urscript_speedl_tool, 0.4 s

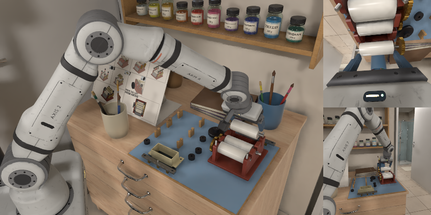R 242 578 728, 33 85 40, -77 0 63, 93. Camera 722, -4 57 82, 100 7 0

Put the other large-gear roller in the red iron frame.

speedl(in_tool([0.010, 0.000, 0.022, 0.00, 0.01, -0.01]), a=5)
rq_move(63)
